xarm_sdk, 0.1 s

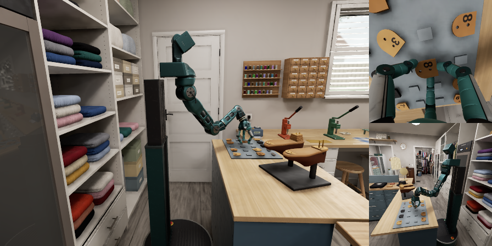R 509 214 983, 0 0 -100, -75 66 0, 39, tips 0 -39 152, 20 11 153, -18 11 152. Base. Camera 141 -1209 1433, -6 98 -21, 100 6 -2
arm.set_servo_cartesian([509.2, 213.5, 983.4, 180.0, -0.1, -131.3])
arm.set_gripper_position(224)
arm.move_thumb(0.0, -39.2, 152.0)
arm.move_index(19.8, 11.4, 152.9)
arm.move_middle(-18.4, 10.6, 152.3)
base.move(0.0, 0.0, 0.0)

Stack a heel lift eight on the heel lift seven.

arm.set_servo_cartesian([536.5, 171.4, 1011.3, 180.0, -0.1, -129.3])
arm.set_gripper_position(141)
arm.move_thumb(0.0, -27.1, 148.7)
arm.move_index(9.2, 5.7, 148.2)
arm.move_middle(-11.3, 6.6, 149.4)
